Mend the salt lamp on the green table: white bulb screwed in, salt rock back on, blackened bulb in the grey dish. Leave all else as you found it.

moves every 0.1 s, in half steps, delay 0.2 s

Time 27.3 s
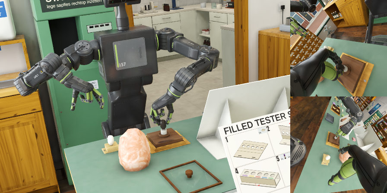C519 R430617583500600500600500499096t516488623i524605624m506606625r490540566l479539560e358599629 L507645591500600501597500475018t516468623i524437625m506434625r490458556l478458551e565595647

L501498503498488499500t502480493i498509497m500513495
L499498502498470499500t502476491i498511496m500514494
L501498504500446500500t503473489i498513495m500516493
L501498504500422500500t505471488m499517493
L501498504499412502500e553480544
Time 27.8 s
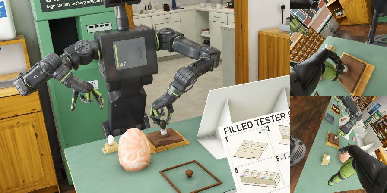C519 R430617583500600500600500499096t516488623i524605624m506606625r490540566l479539560e358599629 L506645592501600500600499490017t513468623i524438624m506434625r490457556l478458551e570595650

L501496503499414502500t507471488
L499496504500418500500e526480523
L496498505500420500500e515514519
L497496503499422502500e498548512
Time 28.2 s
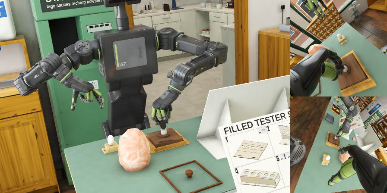C519 R430617583500600500600500499096t516488623i524605624m506606625r490540566l479539560e358599629 L506645592501600500587499550016t516468623i524438624m505435625r490457556l478458551e579591658

L497496503499418502500t503473488m501516493e484570505
L497496501500408500500t502475489i498511496m501515493e469568492
L500496500500398500500t502477491i498510497m501514494
L498496499500390500500t502478491i498509497m500513494
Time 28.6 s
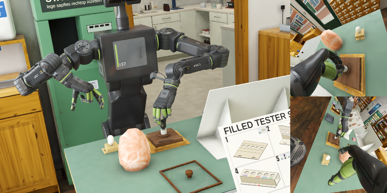C519 R430617583500600500600500499096t516488623i524605624m506606625r490540566l479539560e358599629 L505645592500600500543500590016t516468623i524438624m506435625r490457556l478458551e576603659

L498496499500388500500t502479492
L500496500500386500500e411518443
L500498500503386499500t502480492i498509497e413484437
L502498501503390499500e420446435
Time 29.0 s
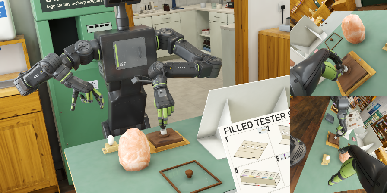C519 R430617583500600500600500499096t516488623i524605624m506606625r490540566l479539560e358599629 L505645591499600500464500593017t516468623i524438624m506434625r490457556l478458551e561609650

L502498501503392499500t501483494i498507498m500511496e429410438
R501498503 L504498501503394499500t500493498i499503499m500505498e428394444
L506498502503400499500t500501500i500499500m500499500e431412459
L505496504503418499500t500502500i500497500m500497500e443444476
